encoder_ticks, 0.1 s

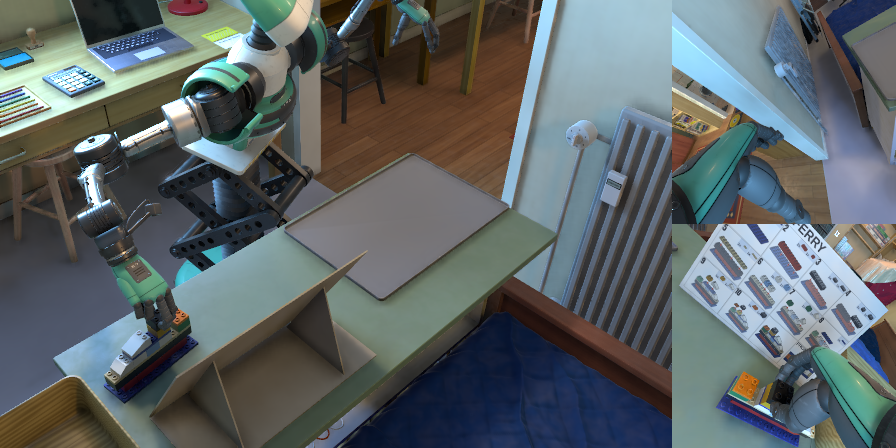R joints 119 132 -86 89 95 -71 -27, 216 -723 116, 0 -1 -100, 95 -32 1, 25, tips 15 26 124, 24 66 125, 6 67 124, -10 43 56, -22 42 51. L joints 7 56 56 129 75 -111 10, 361 438 209, 0 0 -100, -100 0 0, 96, tips 15 12 123, 21 -106 124, 4 -106 125, -13 -107 122, -28 -104 102. Torso joints 166. Base. Camera 876 -1442 1115, -29 71 -64, 92 38 1
3402,3551,1064,3060,3128,1239,1738,25,15,26,124,24,66,125,6,67,124,-10,43,56,-22,42,51,2132,2684,2685,3517,2903,786,2161,96,15,12,123,21,-106,124,4,-106,125,-13,-107,122,-28,-104,102,166,0,0,2048

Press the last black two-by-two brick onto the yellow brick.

3407,3554,1041,3055,3129,1249,1729,10,20,67,105,21,43,116,5,48,116,-10,43,56,-21,41,52,2134,2689,2683,3519,2905,786,2167,96,15,12,123,21,-106,124,4,-106,125,-13,-107,122,-28,-104,102,165,0,0,2048
